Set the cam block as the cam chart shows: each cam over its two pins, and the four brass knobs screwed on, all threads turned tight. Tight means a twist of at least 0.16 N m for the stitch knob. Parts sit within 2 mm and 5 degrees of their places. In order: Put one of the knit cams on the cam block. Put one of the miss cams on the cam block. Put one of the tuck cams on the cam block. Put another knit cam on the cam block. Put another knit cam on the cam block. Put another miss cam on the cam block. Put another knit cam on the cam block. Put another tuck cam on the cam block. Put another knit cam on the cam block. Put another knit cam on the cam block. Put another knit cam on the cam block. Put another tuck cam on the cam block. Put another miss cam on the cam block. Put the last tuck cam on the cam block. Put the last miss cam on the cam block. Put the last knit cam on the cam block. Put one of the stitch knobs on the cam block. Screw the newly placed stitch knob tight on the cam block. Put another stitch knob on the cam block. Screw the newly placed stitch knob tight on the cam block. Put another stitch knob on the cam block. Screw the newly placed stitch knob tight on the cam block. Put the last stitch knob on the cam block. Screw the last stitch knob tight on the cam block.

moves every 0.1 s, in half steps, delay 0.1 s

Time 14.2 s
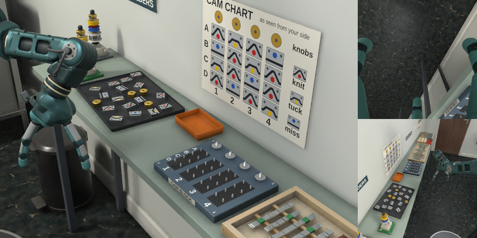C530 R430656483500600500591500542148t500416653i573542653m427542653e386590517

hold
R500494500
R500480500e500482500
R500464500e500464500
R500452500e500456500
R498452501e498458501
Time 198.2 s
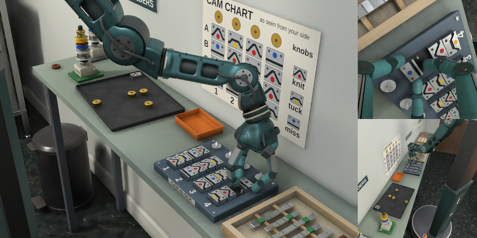C530 R536671473476596484412485544045t500465652i522513650m473516651e472593496

R500500500i509505503m492505501
Rm492505501
Rt500503500i501500501m498501502
R499498503t500503499i498499500m500500501
R499492503m501499500
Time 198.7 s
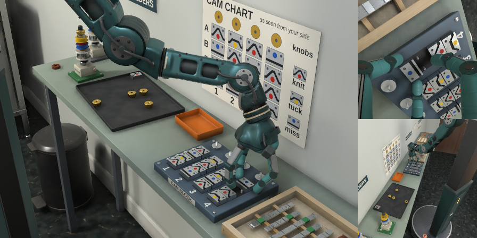C530 R536671473476596484412485544049t500466653i528516652m472516652e472593496

R498482501t500502499i497498499m502499499
R498474501500502500500m502499500
R494472510505510496500i498499500
R487474524509522491500t500500501i500500501m500500501
R478476537514532487500t500501500i499500500m501499500
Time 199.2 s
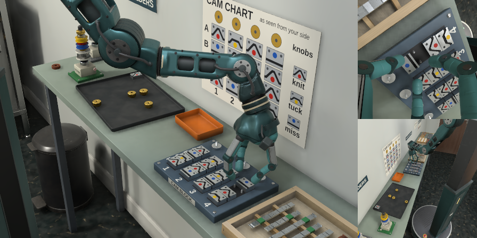C530 R535665476478597489415486551045t500468652i525515652m473515652e467596496

R472476549519540484500t500500501i502501501m499500501
R467478560523546483500m499500500
R461480567524550480500
R454480575526554481500
R448480582529556482500
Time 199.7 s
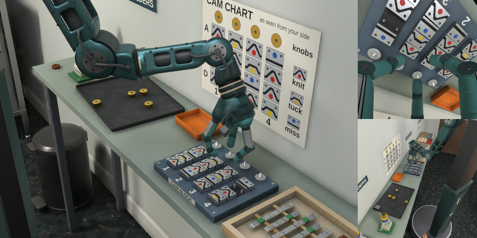C530 R526659493497599515441486580047t500468653i527515653m473516652e451603500

R447482589530556484500
R445482593532556484500
R443482598533554486500
R440484602532550489500
R438486603531546492500
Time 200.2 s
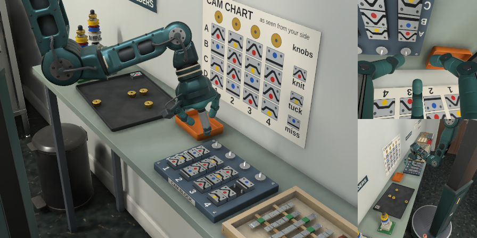C530 R511654519525590537483467593047t500468653i527516653m473516652e430608501

R439486605533542495500
R440488606534538497500
R440490606533534500500
R440494606532532502500
R443496607532530502500
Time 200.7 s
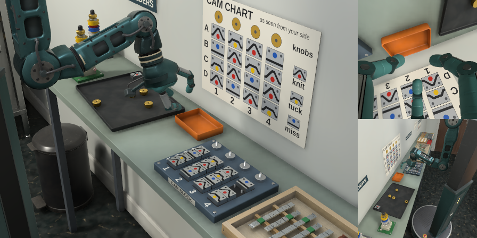C530 R494650550544575549515440578047t500468653i527516653m473516652e419608498

R445498608533530504500
R447500607532530507500
R450504608532530511500
R452508609533532513500
R457510609534534515500
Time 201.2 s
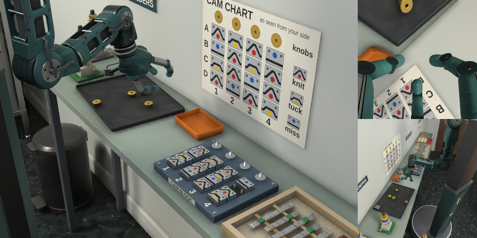C530 R481650578555564554540423550047t500468653i527516653m473516652e422608499

R458512607533536518500
R460516606532540520500
R463518604531542523500
R469520601532542525500
R471522598531542527500
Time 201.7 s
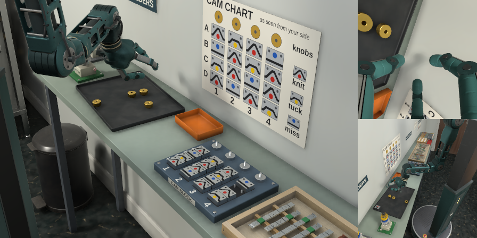C530 R471655605563561548566425507047t500468653i527516653m473516652e427607513

R474524594529542528500
R476526589525542530500
R480528583524540531500
R483528577521538530500
R487528566520536528500
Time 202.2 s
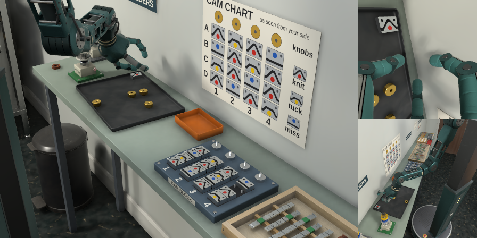C530 R466662624563567538577445469047t500468653i527516653m473516652e430601533

R490526558517532527500
R491524546513528523500
R493520537509524520500
R495518527508518516500
R497512517506514513500
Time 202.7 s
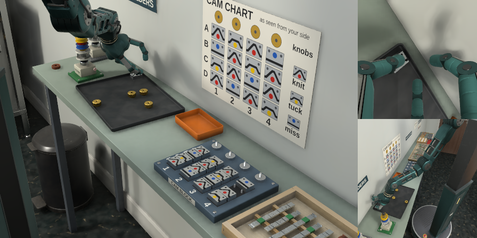C530 R463668636558576531575465444047t500468653i527516653m473516652e432593548

R499506507
R499502503503502501500
hold
R500500500500500500500
hold
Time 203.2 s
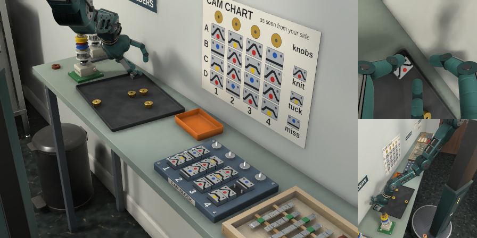C530 R463669637557577530574468441047t500468653i527516653m473516652e432591550

hold
R501510502
R503520501
R503520501
R502514499
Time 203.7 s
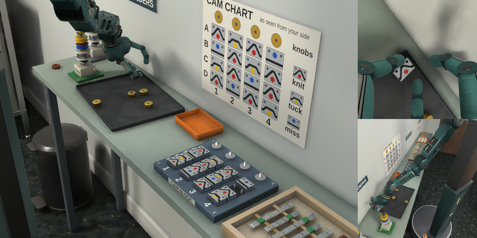C530 R464673637557577530574468441047t500468653i527516653m473516652e433588554

R503506496
R504504489t500499500
R507502483
R511502477
R515500471
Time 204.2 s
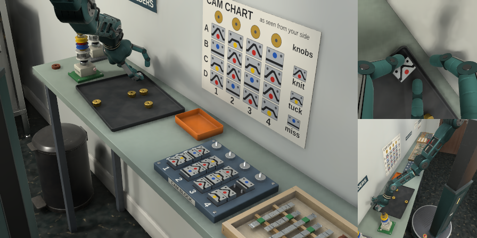C530 R465673633557577530574468441047t500468653i527516653m473516652e433591550

R516500468
R512498479
R504492494
R500478504
R497466508
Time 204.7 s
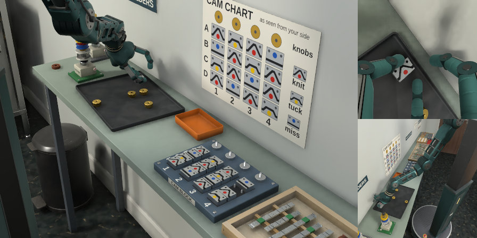C530 R467671630557577530574468441047t500468653i527516653m473516652e433596543

R497474504
hold
R500498500
hold
hold
hold
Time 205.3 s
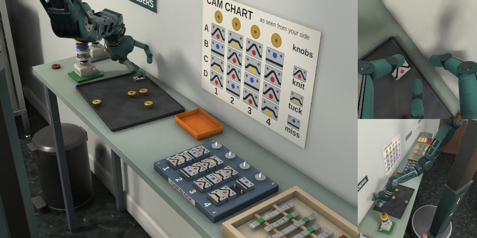C530 R467668630557577530574468441047t500468653i527516653m473516652e433596542

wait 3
R498500501498500501500t500505500i496497500m504498500
R496502502497500504500
R496504502496502506500t500505500m504498500
R498506501495504509500t500502499i497498499m502499499
R498504501496504511500t500502499i496498498m503498499
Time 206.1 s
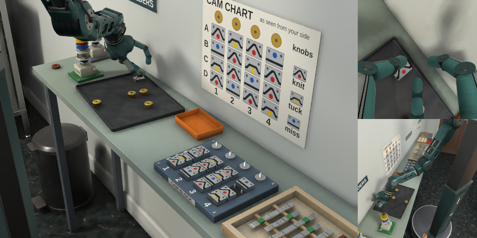C530 R466669631554580527575470441037t500473652i523513653m476514652e434595544

R496504502496504511500t500501500i499500500m501499500
R498504501495504509500
R498504501495504509500
R498502501497502508500
R497502499496502506500
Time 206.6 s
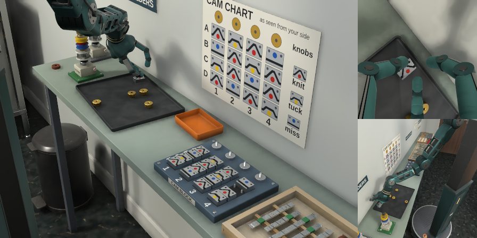C530 R465670631548585522575474439035t500474652i522513653m477513652e435592548

R500500500
hold
hold
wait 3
R499500498
hold
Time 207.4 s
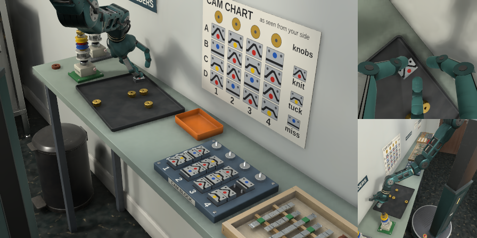C530 R465670631547586521575474439035t500474652i522513653m477513652e436592548

hold
hold
R503514501
R503526501
R501526502
R500518500503500501500
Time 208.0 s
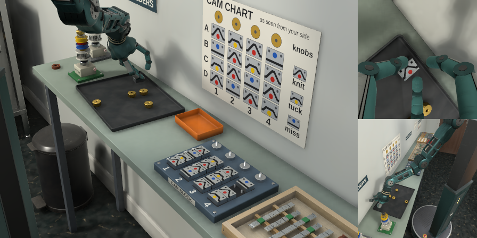C530 R466674631547586521575474439035t500474652i522513653m477513652e437590551

R500510500
R499504498500500500500
hold
hold
R500502500t500502500i497499500m502499500
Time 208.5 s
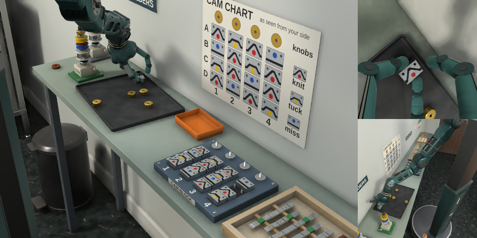C530 R465675631547586522575475439035t500475652i522513653m477513652e437589552

Rt500504500i496497500m503498500
Rt500504500m504498500
Rm504498500
Rt500503499i496498498m504498498
R502500499t500508496i489494494m511494494
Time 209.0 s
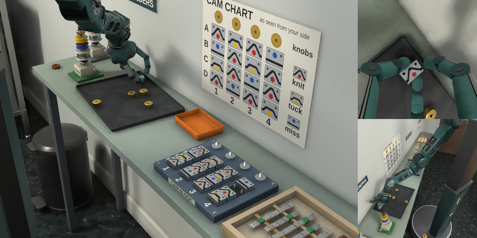C530 R465675631547586522575475439028t500477653i518510652m480512653e437589552

R502492499t500514494i484491491m517490491
R500482500t500511495i490494495m513493494
R500468500t500506498i500500501m508496497
R500462500t500504498i507504504m505497498
R500472500t500505498i505503503m507496497
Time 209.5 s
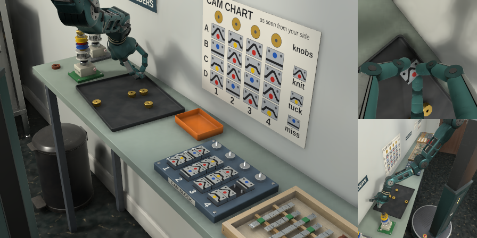C530 R466669631547586522575475439020t500478652i509505648m481511652e436592548

Rt500507497i501501500m508495496
Rt500508497i498499499m509494496
Rt500510496i496498498m511493495
R500498500t500512495i494496496m514492493
R503492492503502501500i495497497
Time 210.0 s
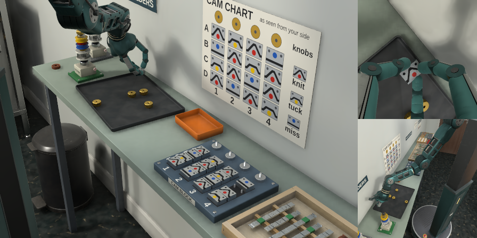C530 R465669631547586522575475439017t500479652i507504647m481511652e436593547

R505486482505504502500t500512495i496498498m515491493
R508482470505504502500i499500500m514492493
R511476462507504501500t500511496i501500501m513492494
R512474450508506503500t500510496m512493494
R512476441508506503500t500509496i502501502m511493495
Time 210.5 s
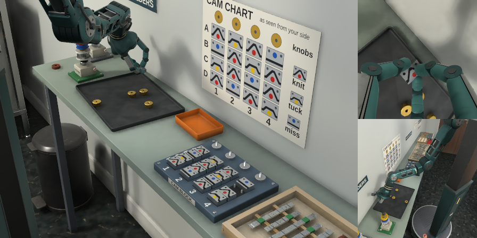C530 R467663623546585525573480435015t500479652i504502646m481511652e434600535

R511480430507506501500t500508497i503502502m510494496
R509484422504506500500i503502502m509494496
R510490415502508499500t500507497i503502501m509495496
R510498413499508498500t500506498i503502502m508495497
R507506412497508499500
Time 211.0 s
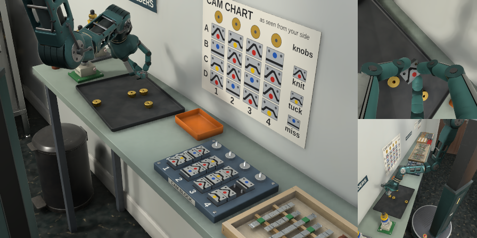C530 R470660602547585525569483430019t500479652i508505648m481511652e429607514

R508514414497508499500
R505522418495506498500
R503528423493506499500t500506498i501501500m507496497
R503530432491506500500t500505498i502501501m506496498
R501530442491506500500i502501501m505497498
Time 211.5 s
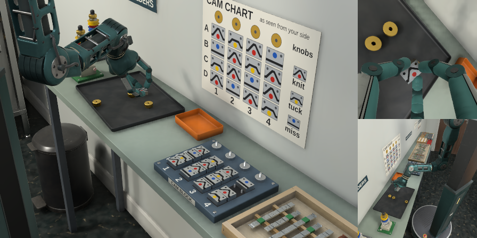C530 R471667578548586517564479427021t500478653i510506649m480511653e422608499

R500528453493504499500t500504498i502501501
R501524464493502499500
R499514480496502500500
R499504494t500505498m507496497
Rt500506498i498499499m508495496
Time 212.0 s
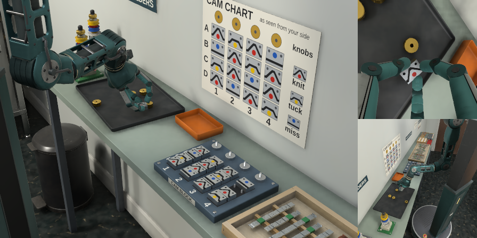C530 R471671572549586513563476426022t500478652i512507650m480511652e420608495

hold
Rt500507497
hold
R500504500
R500514500
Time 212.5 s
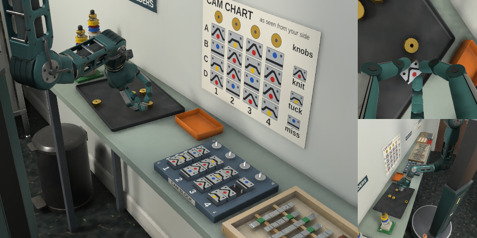C530 R471671572549586513563476426020t500479652i510506649m480511652e420608496

R500522500i499499499m509495496
R499522498
R500514500
R500506500
hold
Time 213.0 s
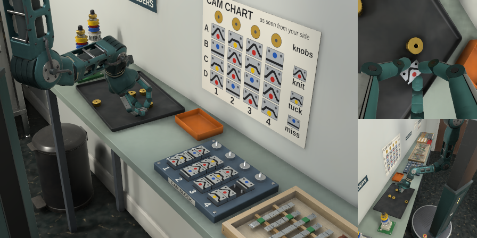C530 R471675572549586513563476426020t500479652i509505648m481511652e421608496

hold
Rt500506498m507496497
R500498500t500502499m503499499
Rt500499500i501500500m499500500
Rt500499500i501501500m499501500
Rt500498500i502501500m498501500
Rt500498500i503502501m498501500
Rt500494500i508505502m496503500
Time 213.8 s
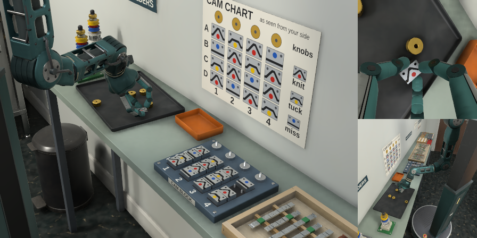C530 R471675572549586513563476426024t500476652i510506648m478513653e421608496

R500498500t500493500i514508503m494503500
R500494500t500494500i513508503
R499488498i510506502
R499480498
R500474500501500502500
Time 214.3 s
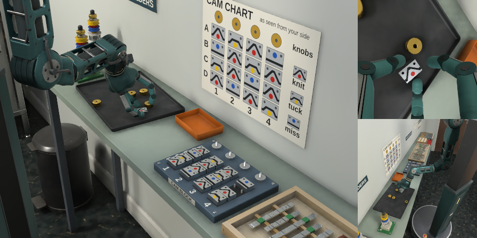C530 R471673572549586513563476426046t500469652i526515652m472516653e420608496

R499476503505508511500
R500484504508516521500
R501490506510522531500
R501496506514526538500
R501500506515528541500
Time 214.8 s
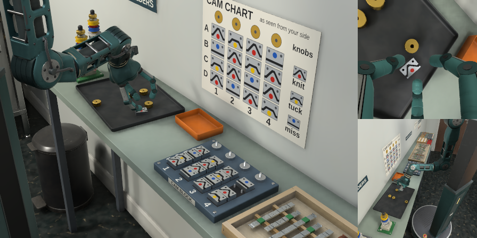C530 R471669573532594514554495416046t500468652i527515652m472516653e422608498

R500502504514528544500
R498504505514528544500
R499506503513526540500
R498506501512522534500
R501506502508518527500
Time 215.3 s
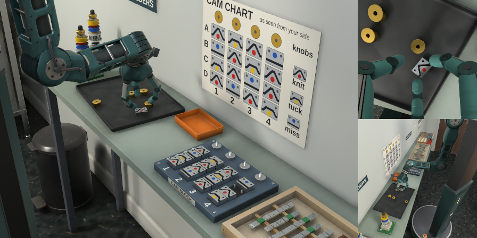C530 R469670575500597523529522407046t500468652i527515652m472516653e425608502

R500504500505510515500
R500500500503504505500
hold
R500500500
R500502500
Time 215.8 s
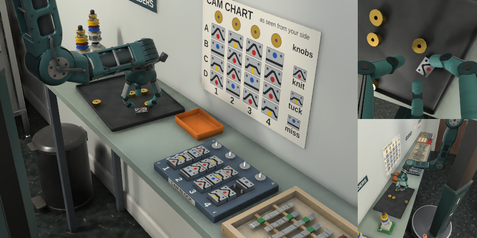C530 R469670575494596526523527406046t500468652i527515652m472516653e426608503

R500514500499500498500
R498526501
R498526501
R500520500
hold
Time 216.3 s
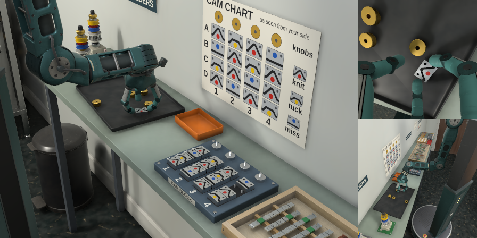C530 R469676575494597525523526406046t500468652i527515652m472516653e427608503

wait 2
R500502500t500503500i498499500m502499500
Rt500505500i496498500m504498500
R500502500t500505500
Ri501500500m504498500
Rt500502499i497499499m503498499
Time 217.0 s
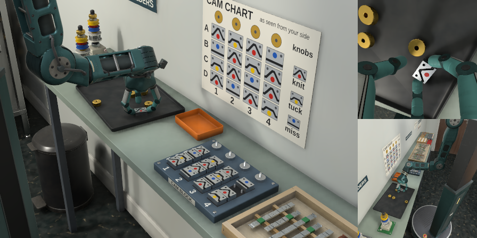C530 R469676575494597525523526406040t500474652i525514652m474515653e427608503

Rt500505498i492496497m508496497
R503494501t500508497i487492495m513493495
R501482502t500509496i486492494m514492494
R500468500
R499462498t500501499i488493495m512493495
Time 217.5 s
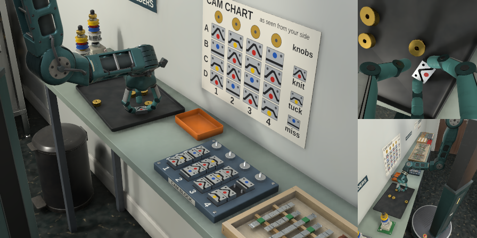C530 R469673575494597525523526406031t500483648i523513652m476514652e426608503

R499474498t500498501i490494496m511494496
Rm510494496
R500500500498498501500t500498501i491495496
Rm510495496
R501500502500500500500
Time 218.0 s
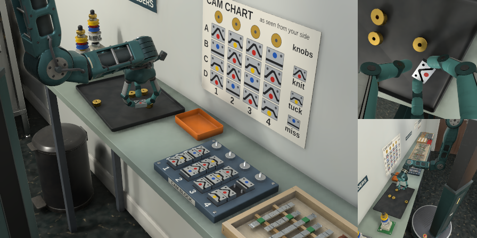C530 R469669574494597525523525406033t500481649i523513652m476514652e426608502

hold
Ri490494496
R501498497m510494496
R505492493501502502500
R514484487501504502500
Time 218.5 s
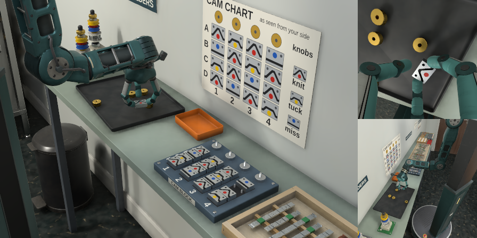C530 R470669574494597525523526406033t500481649i523513652m476514652e426608502

R521478479500508504500
R527476469501510506500
R535474461501512506500
R540474454499514507500
R547476446499518507500
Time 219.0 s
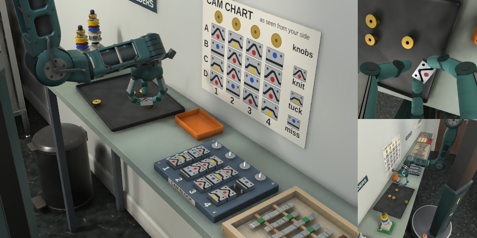C530 R477662565491596527512528405033t500481649i523513652m476514652e427608502

R552480437498522505500
R555484429498524505500
R559486423498526505500
R562488417497530504500
R564492412496532502500
